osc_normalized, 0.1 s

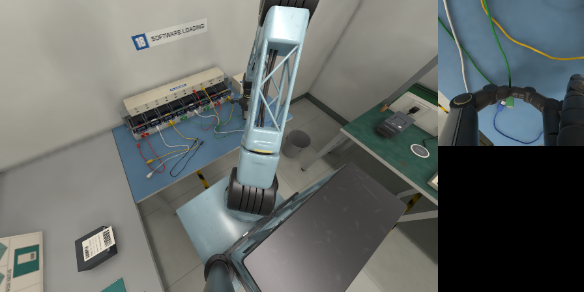R 510 -399 844, 7 -4 -100, 85 -53 8, 0, tips 0 -13 158, 30 118 163, 0 7 161, -30 115 165. Base. Camera -3 164 1631, 44 -31 -85, -57 -82 0

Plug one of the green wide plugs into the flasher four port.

[0.001, -0.001, 0.003, 0.000, 0.000, 0.000, 1.00, 0.000, 0.006, -0.006, 0.000, -0.008, 0.006, 0.000, 0.000, -0.006, 0.000, -0.017, 0.009, 0.000, 0.000, 0.000]
